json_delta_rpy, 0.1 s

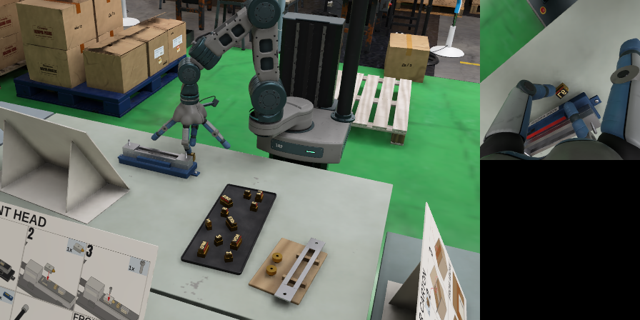R 309 -287 905, 0 0 -100, 99 14 0, 29, tips 0 -24 158, 124 0 138, 0 24 157, -124 0 138. Base. Camera 1657 306 1703, -83 -26 -50, -32 95 4

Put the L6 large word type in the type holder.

{}
